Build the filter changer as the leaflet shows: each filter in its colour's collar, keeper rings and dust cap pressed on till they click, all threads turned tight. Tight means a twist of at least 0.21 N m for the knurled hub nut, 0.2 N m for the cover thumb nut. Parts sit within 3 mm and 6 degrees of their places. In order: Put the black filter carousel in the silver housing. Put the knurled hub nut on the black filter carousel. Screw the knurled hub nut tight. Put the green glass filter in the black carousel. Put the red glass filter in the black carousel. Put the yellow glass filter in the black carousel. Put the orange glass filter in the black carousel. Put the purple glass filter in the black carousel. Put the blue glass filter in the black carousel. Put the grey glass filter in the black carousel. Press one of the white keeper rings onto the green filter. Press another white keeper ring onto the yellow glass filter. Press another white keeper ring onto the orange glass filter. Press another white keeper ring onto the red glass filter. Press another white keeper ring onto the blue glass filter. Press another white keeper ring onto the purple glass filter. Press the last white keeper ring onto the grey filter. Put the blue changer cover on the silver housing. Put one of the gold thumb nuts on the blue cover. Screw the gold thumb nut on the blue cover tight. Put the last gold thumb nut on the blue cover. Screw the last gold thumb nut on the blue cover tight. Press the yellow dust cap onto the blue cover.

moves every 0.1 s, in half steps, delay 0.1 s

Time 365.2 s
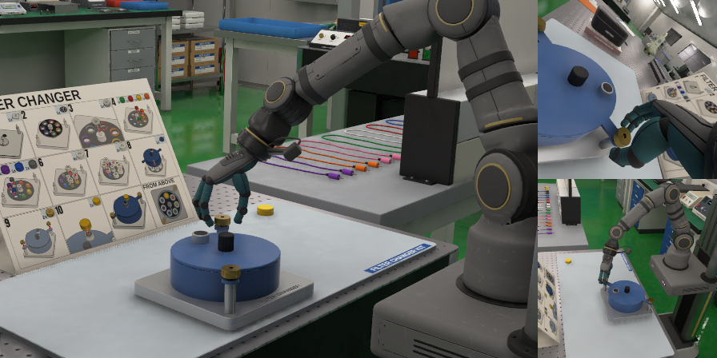C515 R488611598501600501409501459034t512516604i520562605m505562605e573525583

R497498504498356502500
R499498504498358500500
R501498504498358500500
R502498502498358498500
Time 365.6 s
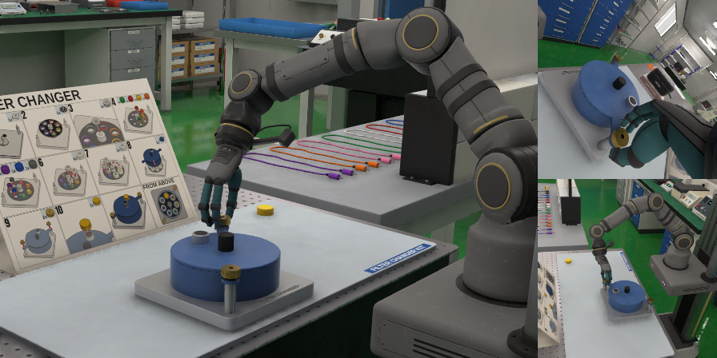C515 R488610598500600500470500405034t512516604i520562605m505563605e562540595

R502500502498360498500t500501501m500498500
R502500500500392498500t500505501i500496501m500495500
R502500500500432498500t500505500i500496500
R502500500500470498500t500506500i500495500m500495500
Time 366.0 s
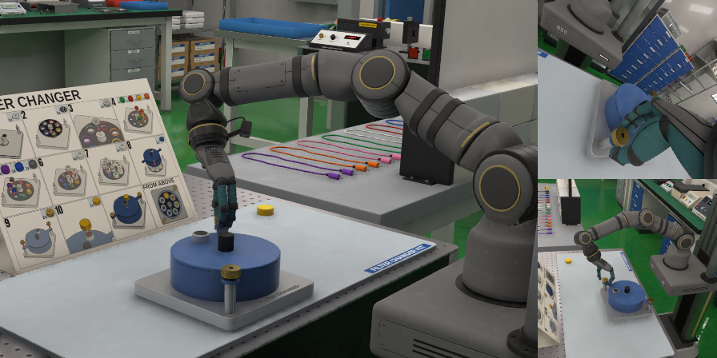C515 R488610598500600500536500407028t512519605i520559606m505559605e548554593

Rt500506500i500494500m500495500
R502500502m500495500
Rt500502500i499500500m500499500
Rt501505499i499498499m500497499
R502500502500502500500t501511496i499495498m500495497
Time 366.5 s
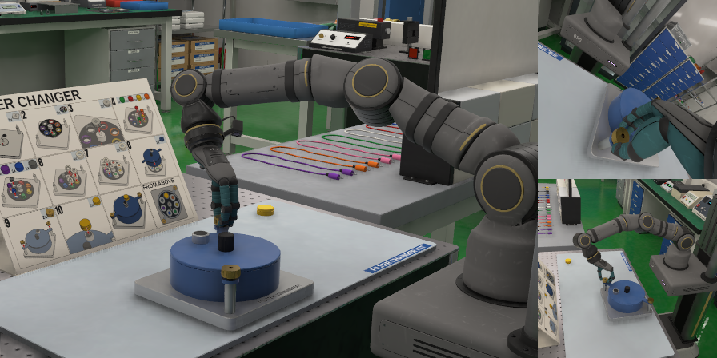C515 R488610598500600500541500409021t512522605i520557606m505556606e546556592

R502500502500536500500t502516494i499491497m500491496
R502498500500582502500t502515495
R502498502500622502500t502516495
R502498500500638502500t502515496
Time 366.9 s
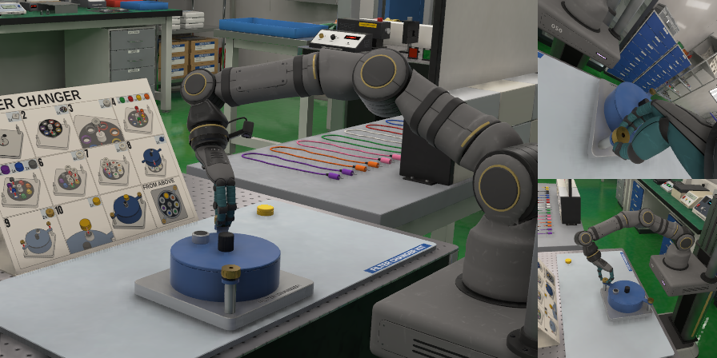C515 R488611598500600500506500400018t512524604i520556605m506555605e554548596

R502498500500642500500i499492498
R502498500500642500500
R502498500498644500500
R502498500500644502500
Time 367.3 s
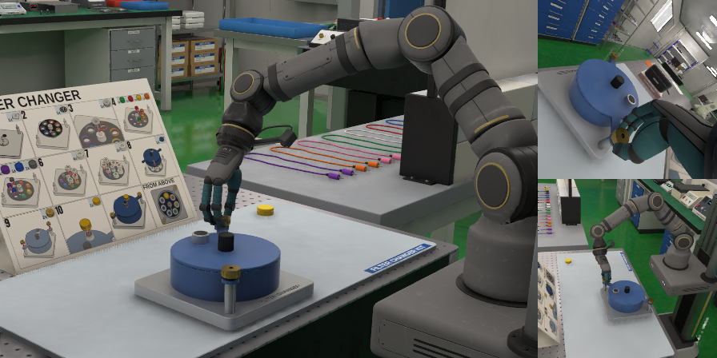C515 R488610598501600500430501428018t511523604i520554605m506554605e569531591

R502498500500644502500t504517495
R502498500502642500500
R502498500500624500500
R500498500500604502500
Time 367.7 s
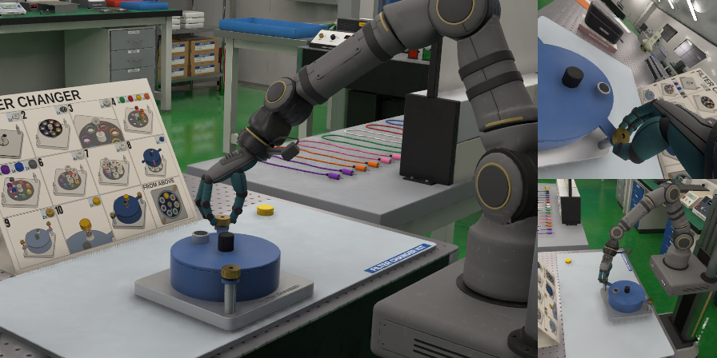C515 R488611599502600500400502503018t511523604i520555605m506554605e574520575

R500498500500586502500
R498498498500580502500
R498498498500578502500e472500420
R498498498502578500500
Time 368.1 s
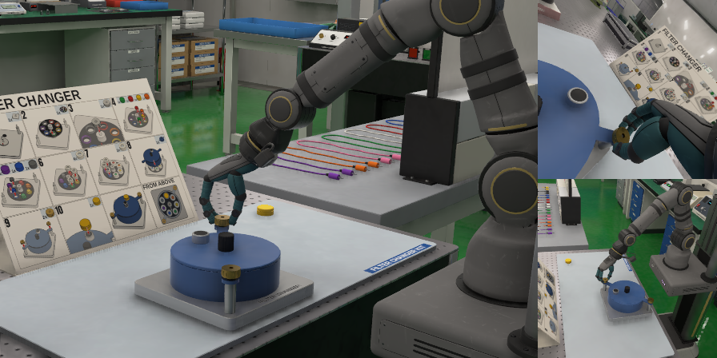C515 R488611598501600499413502550018t511524604i520555605m506554605e570519561

R498498500502578500500
R496498499502590498500e456520429
R496498501502610500500t505516495
R496496501502628498500
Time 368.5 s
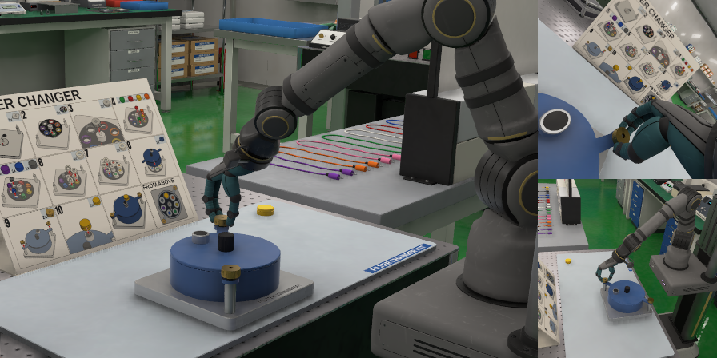C515 R488611598501600498449502586018t511524604i520555605m506554605e564521549

R496496501504640499500
R496496501504642499500
R498496502502642500500
R498498502502632500500
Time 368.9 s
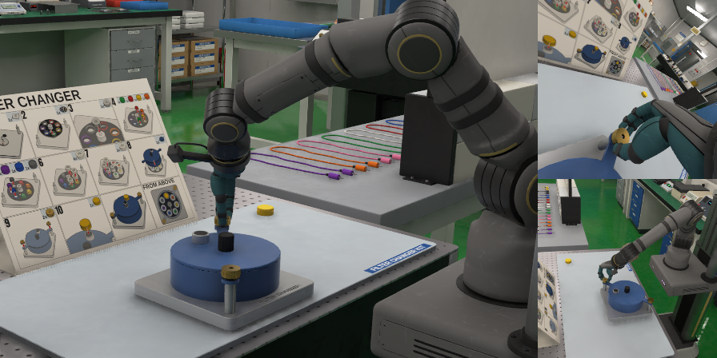C515 R488610598500600500528500596018t511523604i520554605m506555605e549533542

R500498502500616500500t506517495
R500498502500596498500
R500498502500578498500
R502498502500562498500
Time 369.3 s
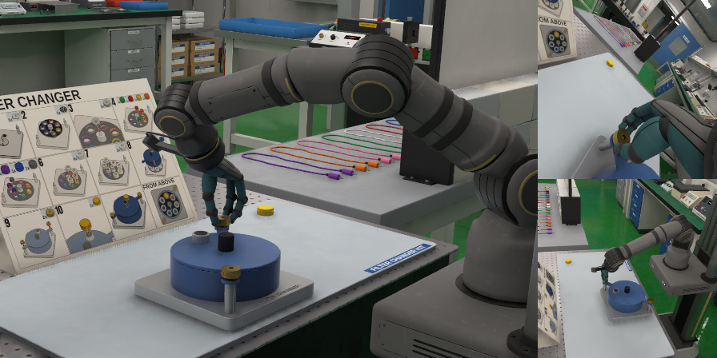C515 R488610598500600500578500562018t510524604i520554605m506556605e538545547

R502498500500548500500t509516495m499491497
R502498500498532500500
R502498500498518500500
hold
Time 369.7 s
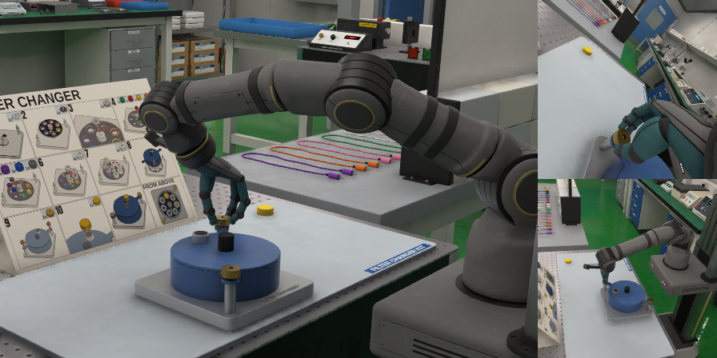C515 R488611598500600500590500544018t510524604i521553605m506556606e535550552

hold
Rt511516495m499490496
hold
R502498500500498500500t506508498i499497499m499495498
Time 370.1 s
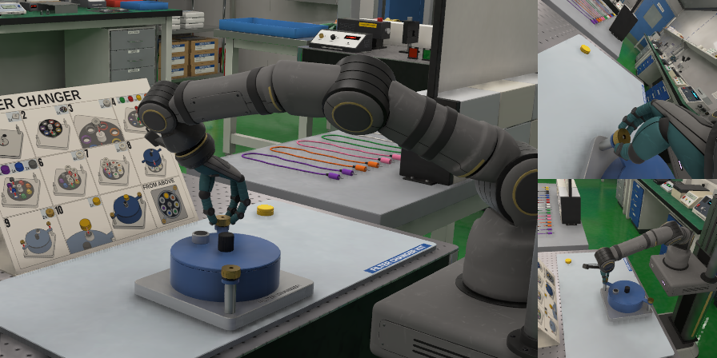C515 R488611598500600500590500543018t510524604i521554605m505556605e535550552

R502498500500492500500t499500500i500499500m501500500
R502498500500466500500t495499500i500501500m500501500
R502498500500426502500t496498500i500502500m500502500
R502498498500388502500t497498500i500503500m500502500
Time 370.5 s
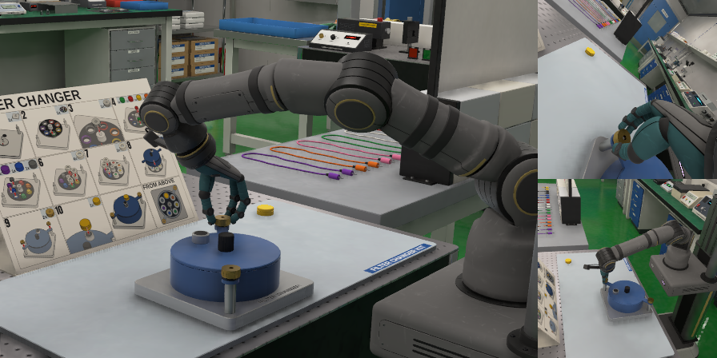C515 R488611599500600500582500557022t511522604i521555605m505558606e537547549

R502498498500368500500t498498499i500503500m500503500
R502498500502360500500t500494500i500506501m500505500
R502498500502360500500t502495500m500504500
R502498500500358500500i499504500
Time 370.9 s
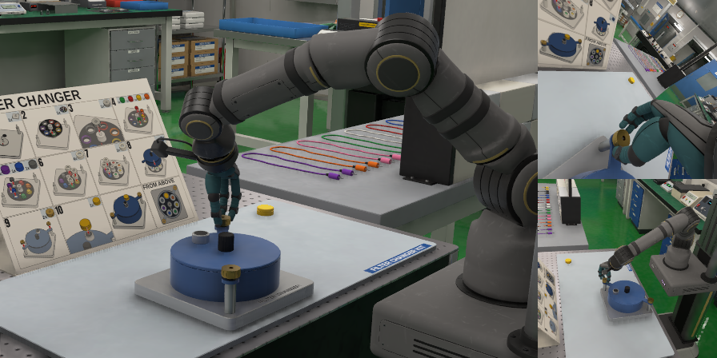C515 R488610599500600500518500598031t510517604i521560606m505562606e551531542

R502500498500358500500t502499500i499502500
R500500498500368500500
R500500498500384502500t501500500i500501500
R500500500500400502500
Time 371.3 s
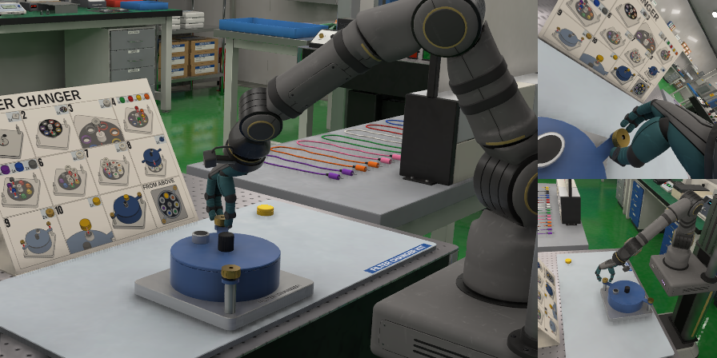C515 R488611598501600500443501582034t512516604i520562605m506563606e564521550

R502498502500410502500
R501496504500416502500e537490576
R501496504500422500500
R499496504500424500500
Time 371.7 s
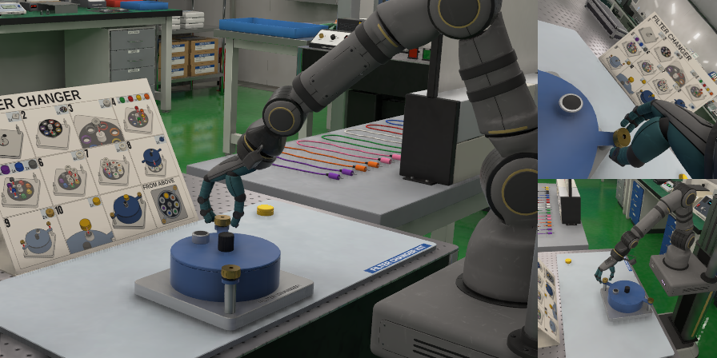C515 R488611598501600500410501544034t512516604i520562605m506563606e571519562

R500498502500416500500
R500496502500402502500e518520591
R498496502497388504500
R496496501495374503500
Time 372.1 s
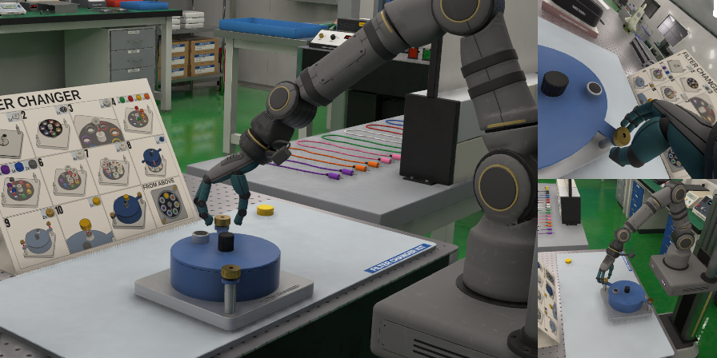C515 R488611598502600501400502492034t512516604i520562605m506563606e574521576

R498498502496382501500
R502498502498420502500
R502498502
hold
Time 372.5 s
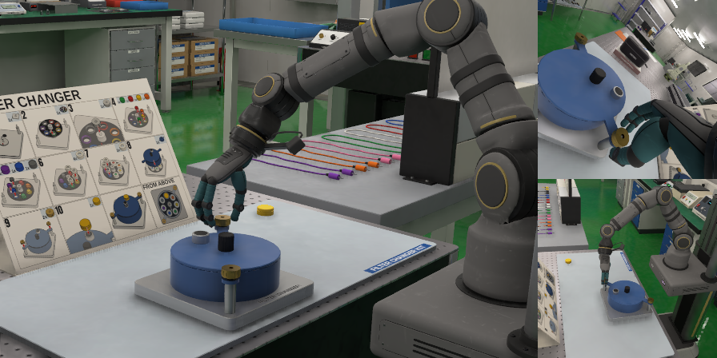C515 R488610599500600501418500443034t512516604i520562605m506563606e572528588

hold
R502500500498500500500
R502500498t500503500i500497500m500496499
Rt500505500i500495500m500494499
Ri500495500
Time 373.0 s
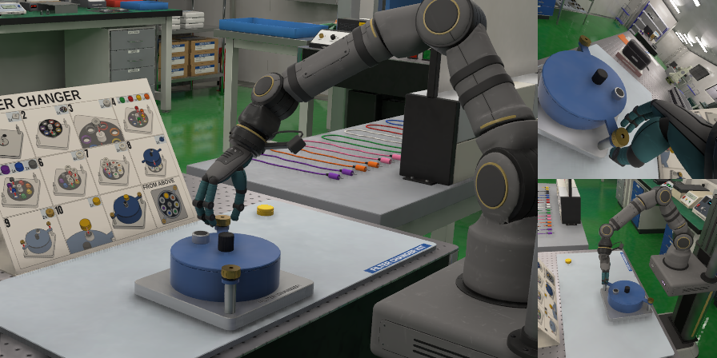C515 R488610598500600500418500442031t512517604i520561605m506561605e572528588

Rt500504500i500495500m500495500
Rt500504500i500495500m500496500
Ri500495500m500496500
Rt500499500i500499500m499500500
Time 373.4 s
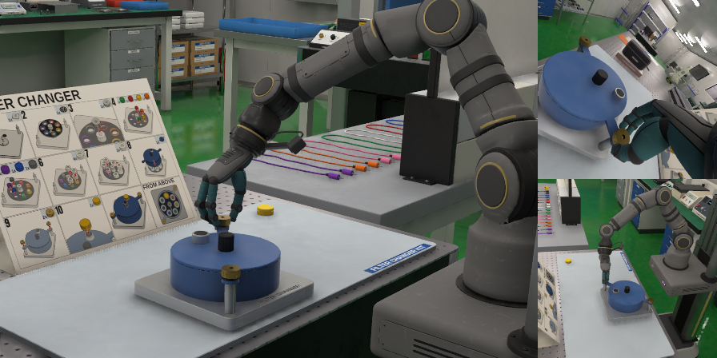C515 R488610598500600500418500442021t513521604i520555606m506556605e572528588

Rt501510497i499495498m500496498
Rt502521493i498490496m499491496
Rt503529489i498486495m500487494
R500500500500504500500t503527490
R500498500500522500500t504527489i498486495m500487494
R500498500500544500500
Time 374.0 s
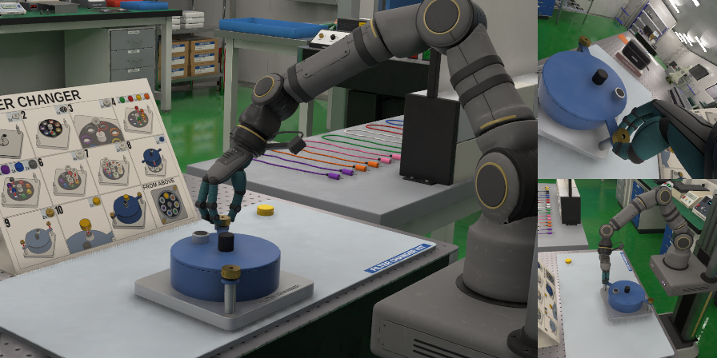C515 R488610598500600500417500445018t512524604i521553605m506555604e572527587

R500498500500556500500
R500498500500554500500
R500498502500542500500
R500498502500532500500t510527489m498485494
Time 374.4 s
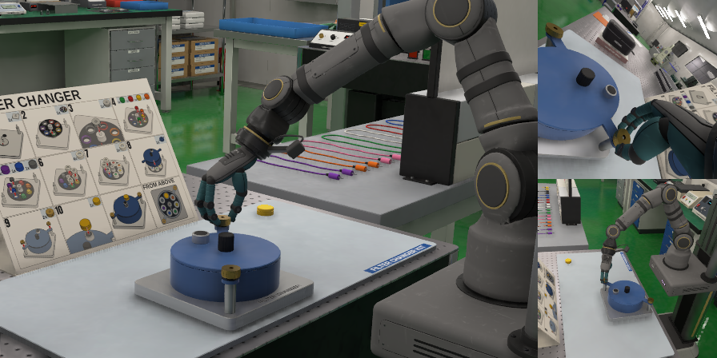C515 R488610598500600499404500472017t507524604i521552605m507555604e574523581

hold
R499498504500510500500t513527489
hold
hold
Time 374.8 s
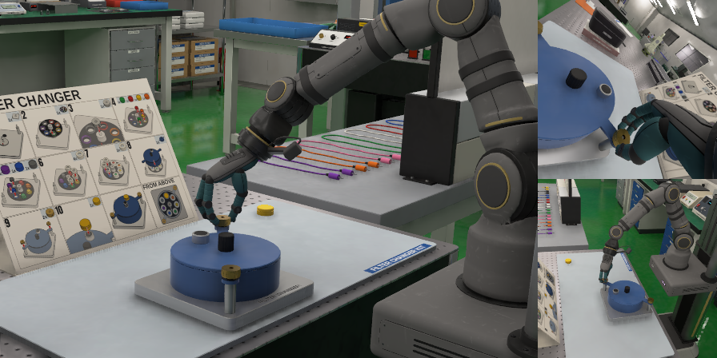C515 R488610598500600499402500480017t510524604i522552605m505555605e574522580

hold
Rt505515495i498494498m500493497
Rt499500500i500499500m500499500
Rt499499500i500501500m500501500
Rt500499500i500502500m500502500
R502500502t500499500i500502500m500502500
Rt500498500i500503500m500503500
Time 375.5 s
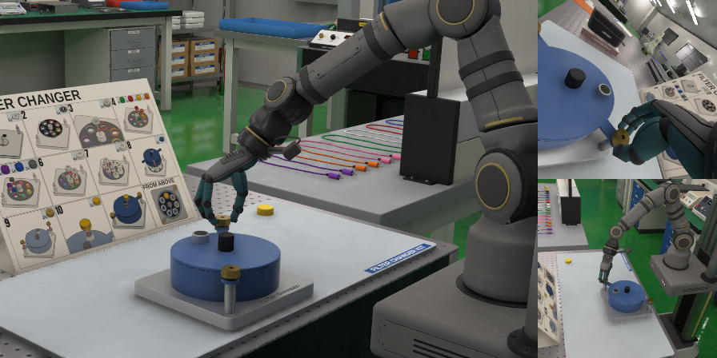C515 R488610598500600499402500480022t510521604i522555605m505557605e574522580

Rt501493500i500507500m500506500
Rt502495500i499508500m500504500
Ri498505500m500503500
Rt502499500
Rt501500500
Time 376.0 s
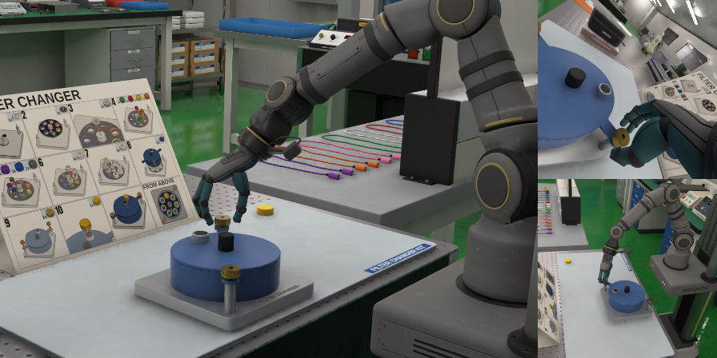C515 R488610598500600499402500480033t512516604i520562605m505562605e574522580

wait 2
R500500500
R500500500502500500500t500503500i500498500m500498500
Rt500505500i500496500m500495500
hold
Rt500504500i500496500m500495500
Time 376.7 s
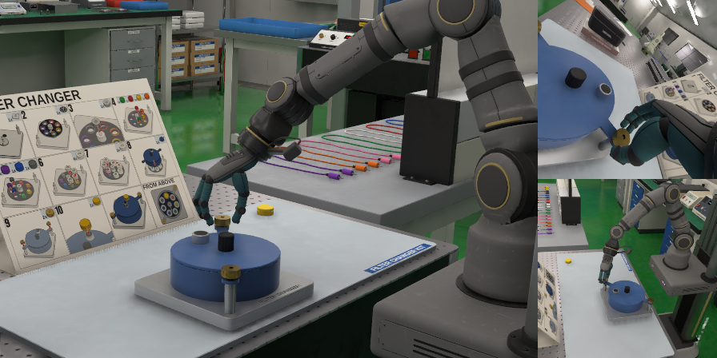C515 R488610598500600500402500480026t512520604i520559605m505558605e574522579

Rt500504500i500496500m500495500
Ri500496500m500495500
Rt500499500i500496500m500501500
Ri500496500m500501500
Rt501506499i500498500m500496499
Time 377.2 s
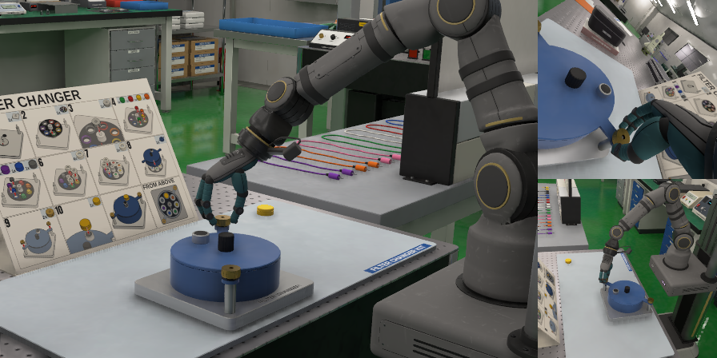C515 R488610598500600500402500480022t512521604i520555605m505557605e574522579

Rt502519495i499493498m499490497
R502498500500504500500t502520494i498492497m499489496
R502498500500522500500t502521493i498490497m499489496
R500498500500542500500t502522492i498490496m500488495
R500500500500558500500
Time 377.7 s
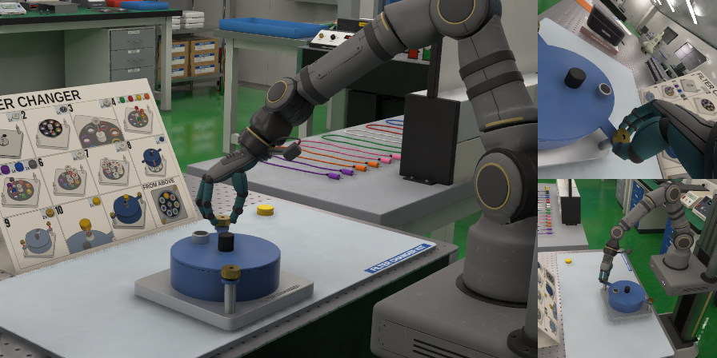C515 R488610598500600500401500487018t512524604i520554605m505555605e574521577

R500500502500564500500t504524491i498488496m500486494
R500498502500564500500t507528489i498488496m499485493
R500498502500564502500t509530486i498487495m499483492
R502498502500564502500t512530486
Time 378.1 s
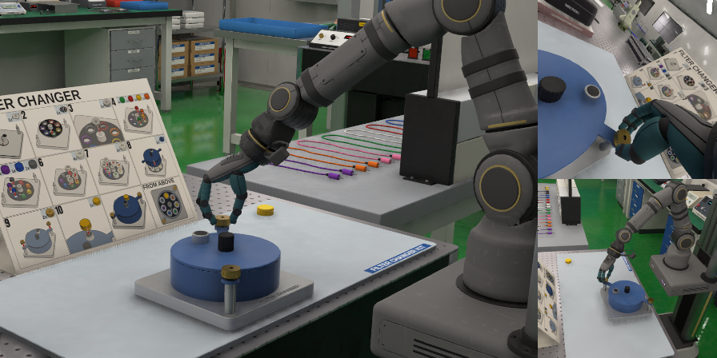C515 R488611597501600500403501522017t506524604i520552604m505555605e573519567

R502500502500566502500t513530486
R502498502500566500500t515530487m498481491
R501498504500564500500t514524491i497491497m498484493
R501498504500548500500t504510498i499497499m499493498
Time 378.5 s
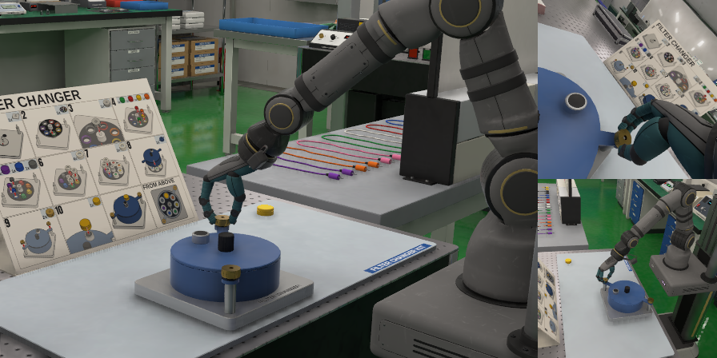C515 R488611597500600500417500556016t506525603i521551604m506557606e568519555

R501498504t498499500i500501500m501500500
Rt498499500i500501500m500501500
Rt500498500i500502500m500501500
R501500504500502500500t500498500i500502500m500502500
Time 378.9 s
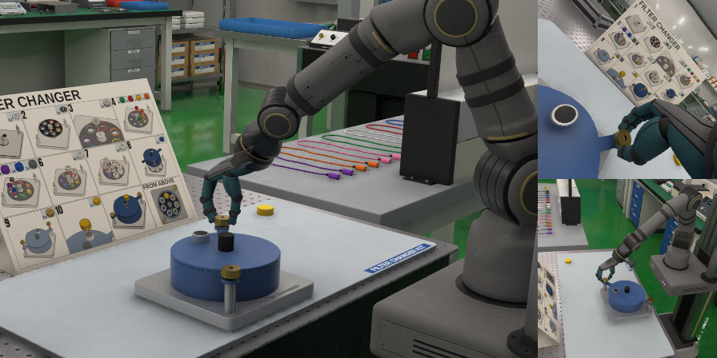C515 R488610598500600500427500568020t503524603i521554605m507558606e567520551

Rt501494500i500505500m500504499
R502500502t505493500i500509500m499505499
Rt507494501i499509501m499503500
Rt507497501i499504501m499501500
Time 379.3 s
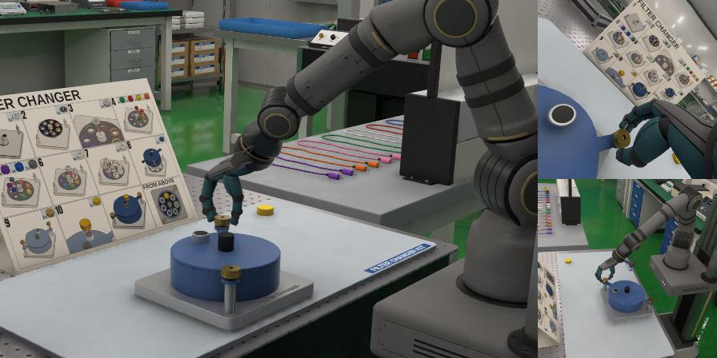C515 R488610598500600500428500569031t506518603i521560605m507562605e567520551

hold
hold
R500498502t502500500
Rt501504500i500497500m499497500
Rt501506500i500494500m499495500
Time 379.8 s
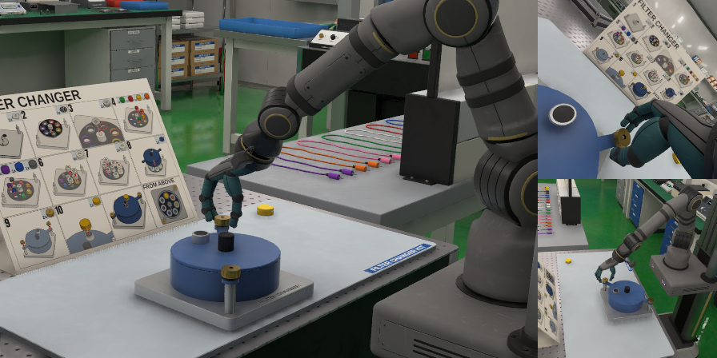C515 R488610598500600500428500569034t512516604i520562606m506563605e567520551

Rt500505500i500494500m500495500
Rt500504500i500494500m500495500
Rt500504500i500494500m500495500
Ri500494500m500494500
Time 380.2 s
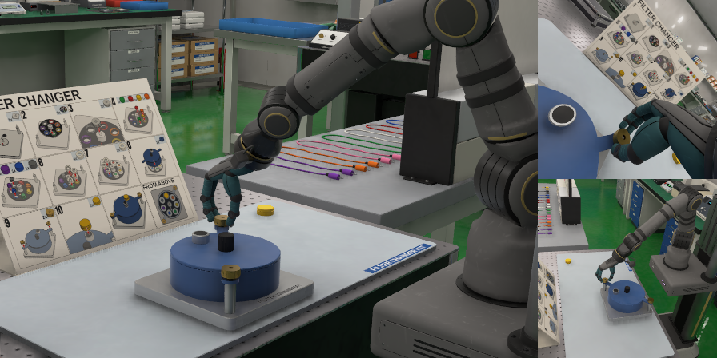C515 R488610598500600500428500569022t513522604i520556606m505557606e567520551

Rt500501500i500498499m500499499
R502500502t501512497i498493498m500494497
Rt503524491i498488495m499488494
Rt504532486i497484494m499484493
R502500502500504498500t503530486
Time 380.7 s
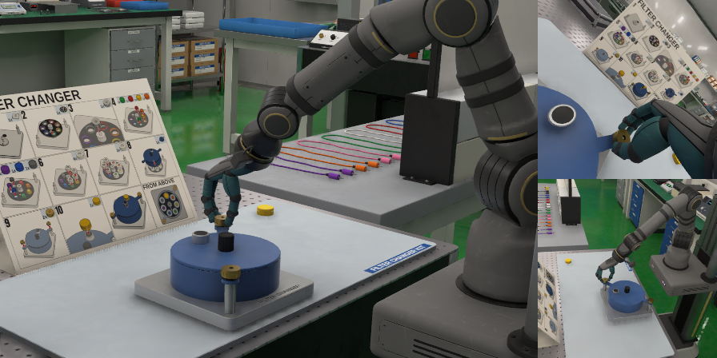C515 R488610598500600500428500569017t513524604i521553605m505555605e567520551

R502500502500522498500t503531486i497484494m500483493
R501500504500542498500
R501498504500558500500t504530486
R501498504500564500500m498482492
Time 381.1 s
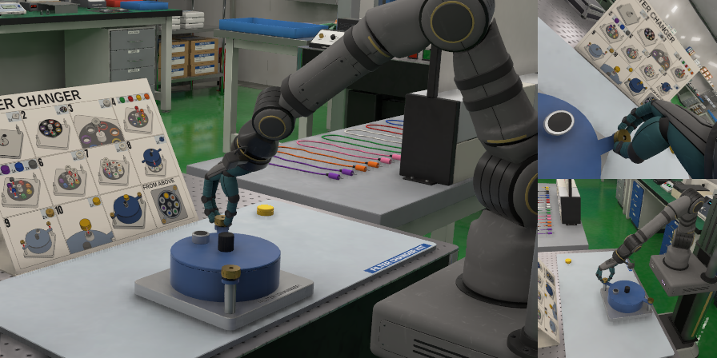C515 R488610598501600500441500581017t511525604i521552605m507556605e563522546

R501500504500566500500
R501500504500566500500
R503500505500566500500t510530486e457542457
R505498505500566500500
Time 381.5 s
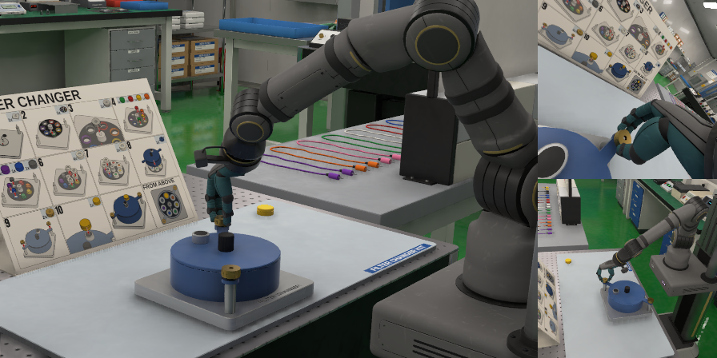C515 R487610598500600500476500597015t505525603i521550605m507556606e557527538

R505498505500568500500t515530486m498481491
R506498503500564500500t513523492i497491497m498485494
R506498503500546498500t505508498i499497499m499495498
Rt501499500i500501500m499500500
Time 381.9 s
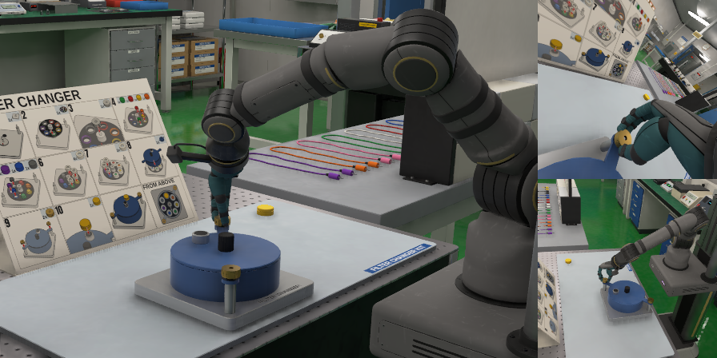C515 R487610598500600500511500599015t505525603i521549605m507558606e550534534

Rt499499500i500502500m500501500
Rt500498500i500503500
R506500501500502500500t500498500i500503500m500501500
Rt501495500i500506500m500505500
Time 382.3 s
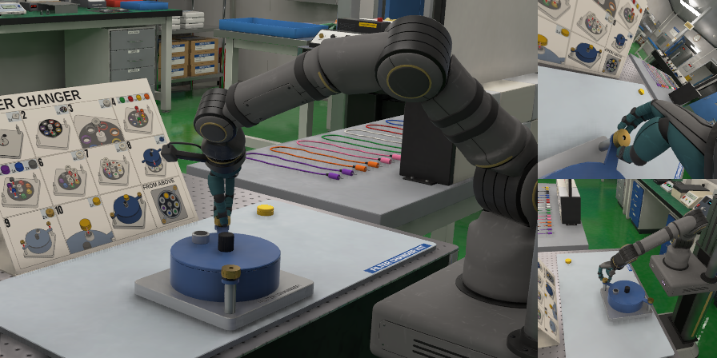C515 R488610598501600500515500599021t504522603i522554605m507559606e550535534

R502500500t505492501i499510500m499506500
Rt506494501i498510500m499503499
Rt506497501i498505500
Rt504500500
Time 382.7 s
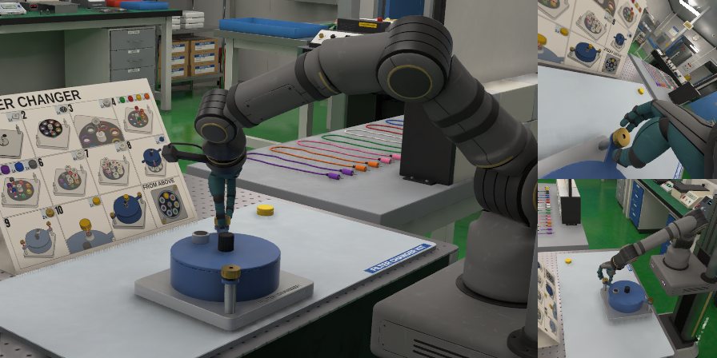C515 R488610598501600500515500599035t510516604i520563605m506563605e550535534

hold
Rt502500500i500499500
Rt501500500
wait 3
R499500504t500502500i500498500m500497500
R499500504498500502500t500505500i500496500m500495500
Ri500496500
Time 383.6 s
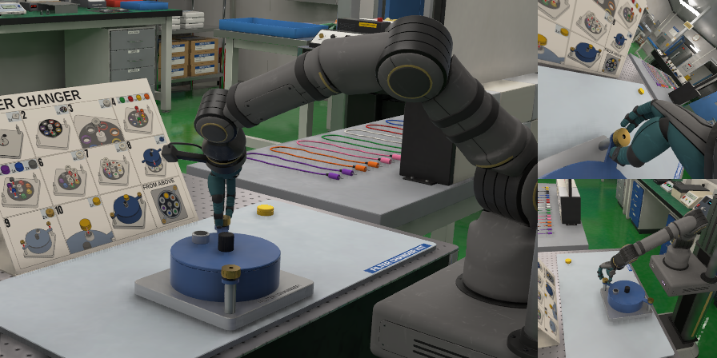C515 R488610598500600500515500599030t512518604i520561605m506561605e549535534

Rt500504500i500496500m500495500
R502498502500500500500t500504500i500496500m500495500
Ri500496500m500495500
Rt500499500i500496500m499500500
Ri500496500
Rt500501500i500499500m500498499
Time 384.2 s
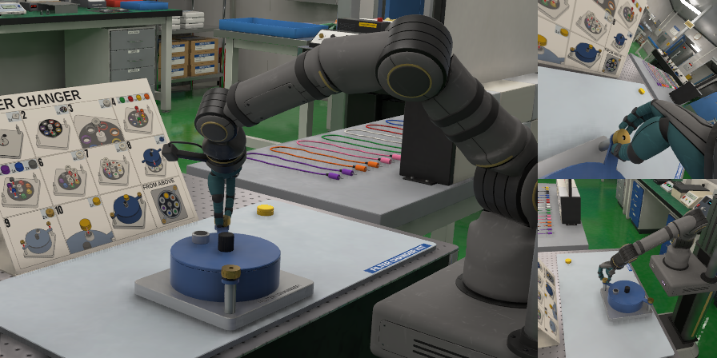C515 R488610598500600500515500599023t512520604i520554605m505557606e550535535

Rt501513497i499496498m500492497
Rt502521494i498492497m500489496
Rt502517495m500491497
R502498502500504500500t502519494i499491498m499489496
R502498502500522500500t501522492i499490497m499488495
R502498502500542500500
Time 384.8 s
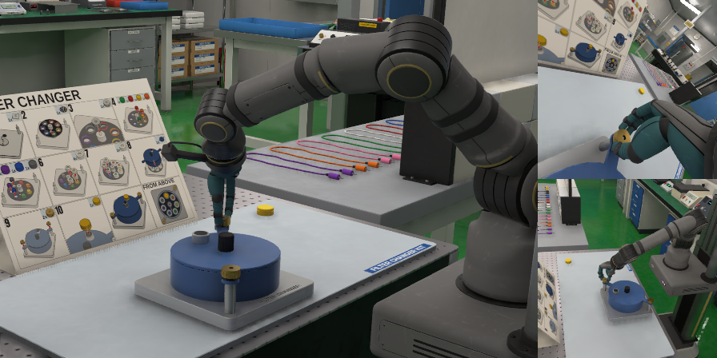C515 R488610598500600500518500598018t513523604i520553605m505555605e549536535

R502500502500558500500
R502498502500564500500m500488495
R504498503500566500500t505524491i498490497m500486494
R504498501498566500500t507527489i498489496m499483493
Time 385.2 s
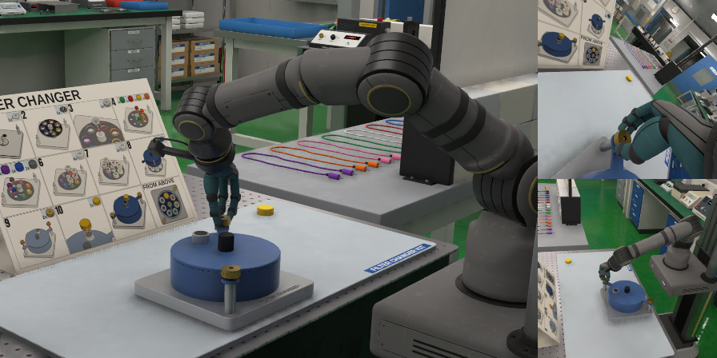C515 R487610599500600500551500586017t508524604i520551604m506556605e542543537

R504498501498566500500t509530486i497488495m499481491
R504498499498566500500
R504498501500566500500t511529487
R502498500500562500500t510523492i498491497m498486494
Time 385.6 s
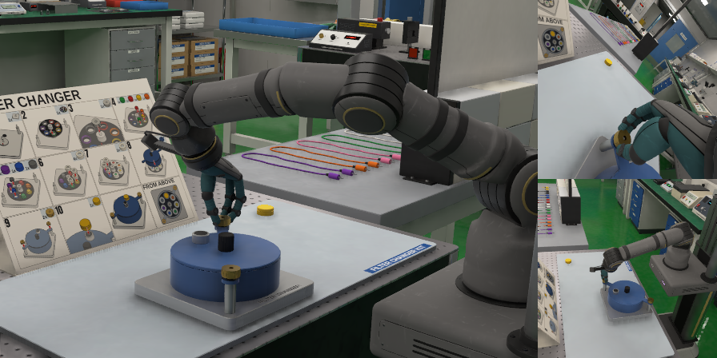C515 R487610599500600500579500561016t505525603i520551604m508556605e536550543

R502498498498544500500t505508498i499497499m498495498
R502498498498524500500t503499500i500501500m499500500
Rt504498501i500502500m499501500
Rt504497501i500502500m499501500
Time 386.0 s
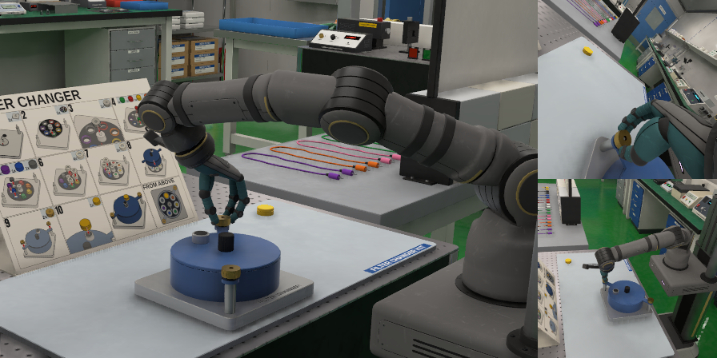C515 R488610599500600500590500544020t504523603i521553605m508558606e534554548

Rt503498501i500502500m499502500
Rt503494500i500505500m499505499
Rt504494500i499508500m499506499
Rt505495500i499508500m499503499
